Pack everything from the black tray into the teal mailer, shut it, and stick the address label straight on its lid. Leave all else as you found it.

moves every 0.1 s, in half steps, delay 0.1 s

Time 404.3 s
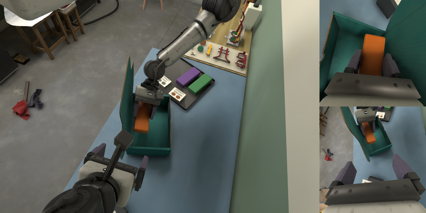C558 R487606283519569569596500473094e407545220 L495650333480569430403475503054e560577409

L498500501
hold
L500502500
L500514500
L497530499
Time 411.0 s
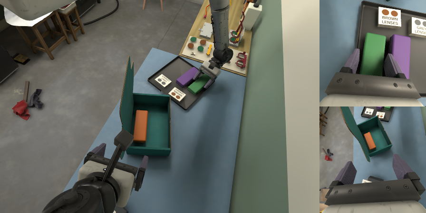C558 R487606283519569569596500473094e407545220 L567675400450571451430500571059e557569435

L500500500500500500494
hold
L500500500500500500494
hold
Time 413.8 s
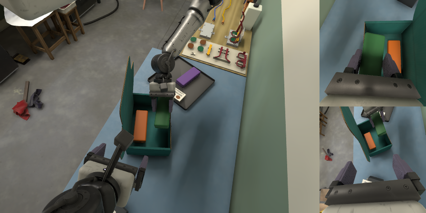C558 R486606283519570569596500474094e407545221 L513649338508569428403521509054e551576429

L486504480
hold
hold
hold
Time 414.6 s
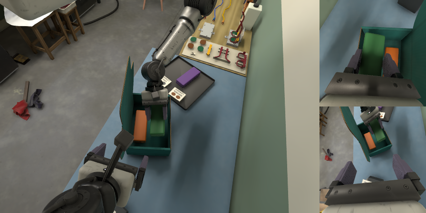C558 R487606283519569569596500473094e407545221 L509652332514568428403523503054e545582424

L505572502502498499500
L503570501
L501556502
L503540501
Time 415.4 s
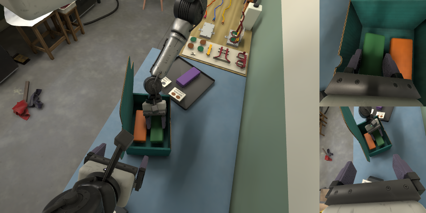C558 R487606283519569569596500474094e407545221 L510673333514569429403523503054e535588418

hold
hold
hold
hold
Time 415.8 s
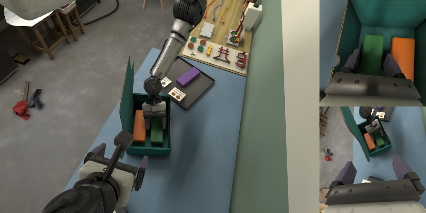C558 R487606283519569569596500473094e407545221 L510674333514569429403523503062e535588418

hold
L497486499
L494468501
L494444501
L496426502500500500507
L503412507500504500500
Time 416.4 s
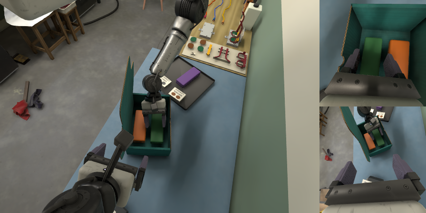C558 R486606283519569569596500473094e407545221 L509668333514569429403523503062e538586420

L513410518501506502500
L532438547503514507500
L549472572508524512500
L559494590508528514500
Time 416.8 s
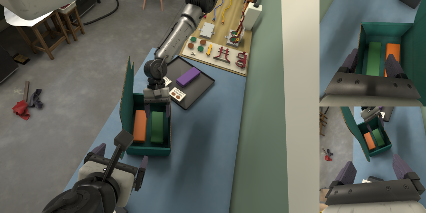C558 R486606283519569569596500473094e407545221 L511651337509570429402520508069e548578428

L558500592507530515500
L554508594507530515500
L554512594506528513500
L552516595505528511500
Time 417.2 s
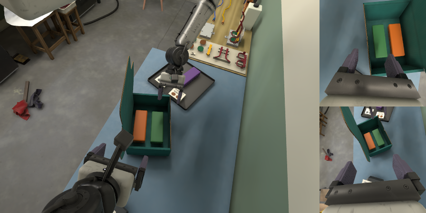C558 R486606283519569569596500473094e407545221 L523651356488574434405510529069e561563439

L548520595504526509500
L550522594502526510500
L548526595502526508500
L548528595501524506500
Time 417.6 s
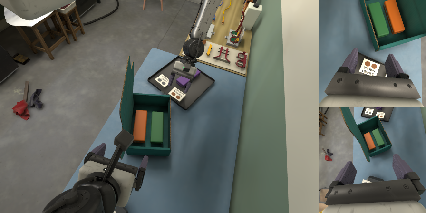C558 R487606283519569569596500473094e407545220 L533655375470574440411502546069e562554448

L547530593498522505500
L547532593498522505500e487504510
L549532592497522503500e493508499
L547532584496520502500e494514492
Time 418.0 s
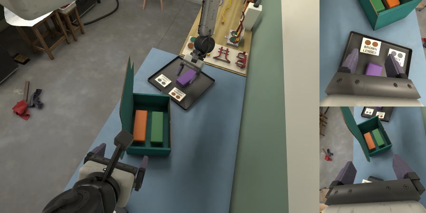C558 R486606283519569569596500473094e407545220 L543661395458572445420499560069e557553453

L541530576498518501500
L530524557498514501500
L523516540499510498500
L511508519
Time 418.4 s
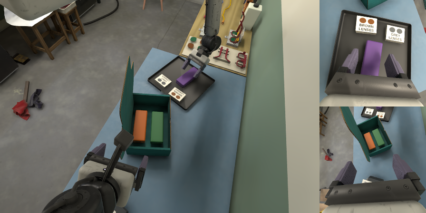C558 R487606283519569569596500473094e407545220 L552667411450571450429500570069e556556451

hold
L500500500
hold
L500502500
L494508496
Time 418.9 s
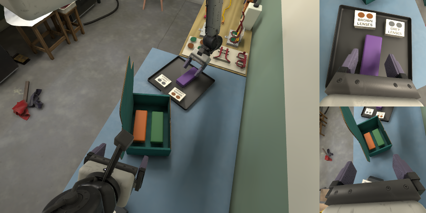C558 R487606283519569569596500473094e407545220 L553668413450571451430500572069e555557451

L490516492
L490524492
L492530493
L493528494
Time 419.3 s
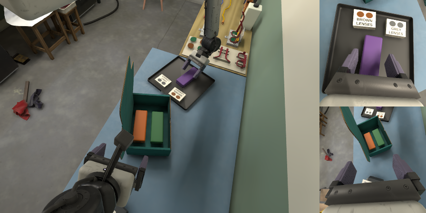C558 R487606283519569569596500473094e407545220 L552671412450571451430500572069e554560449

L493524494
L497514497
hold
L501500502500500500500
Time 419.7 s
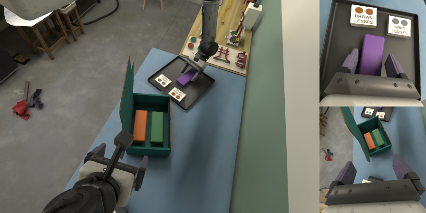C558 R487606283519569569596500474094e407545220 L551675411450571451430500572069e552565446

L501500502500500500494
hold
hold
L500500500500500500494
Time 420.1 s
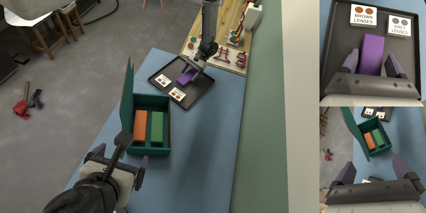C558 R487606283519569569596500473094e407545220 L551675411450571451430500572063e552565446

hold
L500500500500500500494
hold
L500500500500500500494
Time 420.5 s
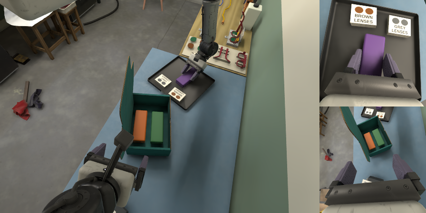C558 R487606283519569569596500473094e407545220 L551675411450571451430500572054e552565446

hold
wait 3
L502484499
L501466497
L496444486500498500500
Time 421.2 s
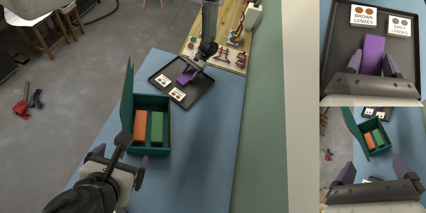C558 R486606283519569569596500473094e407545220 L551675411450571451430500572054e553564446

L488434468499494503500
L477436440499490503500
L471448417500486500500
L464454402500484500500
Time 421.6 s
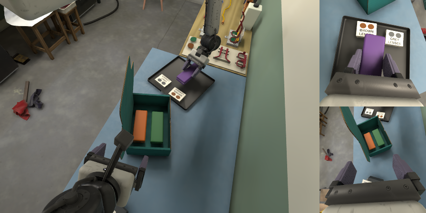C558 R487606283519569569596500473094e407545220 L549662405451571449428500569054e557553453

L461458401498482501500e520488491
L459460402498480501500
L458462403500478500500
L453466403500478500500
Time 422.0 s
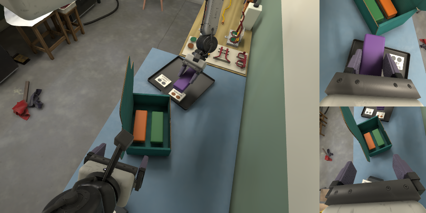C558 R487606283519569569596500474094e407545221 L540653382459571442418500558054e562550451

L451470403500476500500
L447476403498474501500
L443482405498472501500e532530426
L437490410500470500500e513544428
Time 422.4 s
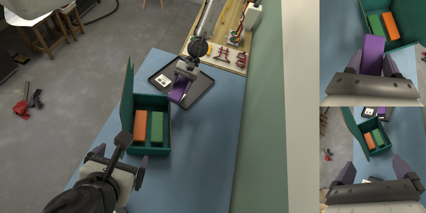C558 R487606283519569569596500473094e407545221 L531647365469571437410500544054e568552442

L435498415502470499500
L429506418500470500500
L427512421500470500500
L428516430500470500500
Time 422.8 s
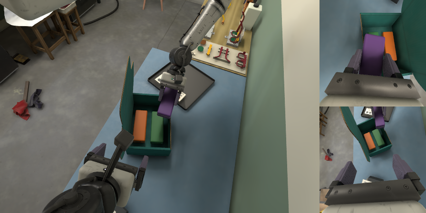C558 R487606283519569569596500474094e407545221 L517647347482571431403500525054e567564428

L432518439500472500500
L449516455500480500500
L464512470500488500500
L485506487499494498500
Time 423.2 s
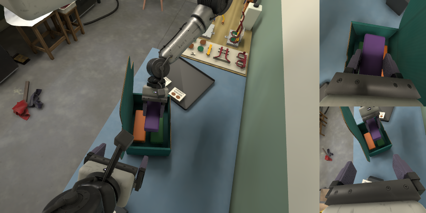C558 R486606283519570569596500474094e407545220 L504650334495571429400499506054e555578418

hold
hold
hold
L500514500
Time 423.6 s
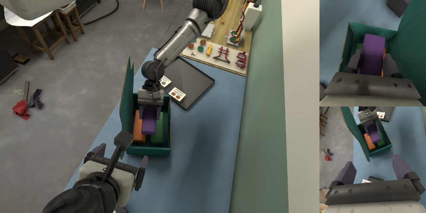C558 R487606283519569569596500474094e407545221 L502651332498570429400500503054e553580417

L500532500
L500552500
L500562500
L500556500
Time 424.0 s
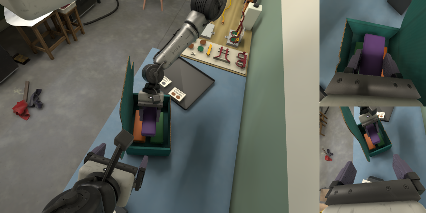C558 R487606283519569569596500473094e407545221 L502657332498570429400500503054e550582416

L498542501
L501530502
L501524502502500499515
L500514500
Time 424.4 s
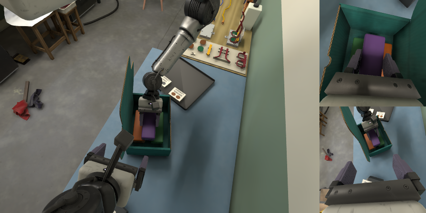C558 R487606283519569569596500474094e407545220 L502666332498570429400500503054e545585415

hold
hold
hold
hold
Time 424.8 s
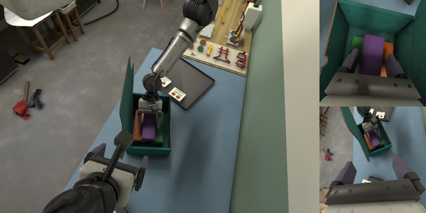C558 R487606283519569569596500474094e407545220 L501668332498571429400500503069e544585414

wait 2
L500486500
L500468500
L503446501
L504432505500498500500
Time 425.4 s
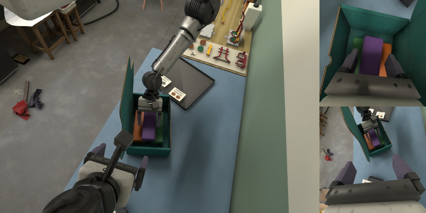C558 R487606283519569569596500473094e407545220 L502662332498571430400500503069e547583415

L516434530498490501500
L528446560498482501500e519466566
L536466589500474500500
L538482597500468500500
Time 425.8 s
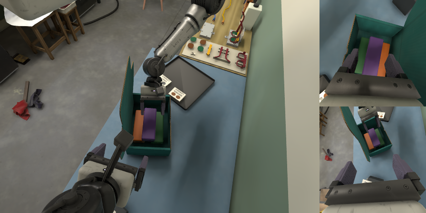C558 R486606283519569569596500473094e407545220 L505651340504571429400500495069e551579423

L532496604500466500500
L529504607500466500500
L527512607500464500500
L522520606500464500500e476476553
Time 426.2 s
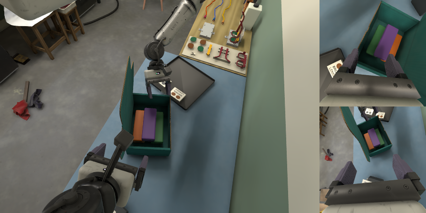C558 R487606283519569569596500473094e407545220 L512651362520571433404500471069e548571440

L517530604499464498500e474484540
L516538603499464498500
L515544599500464500500
L514548597500466500500
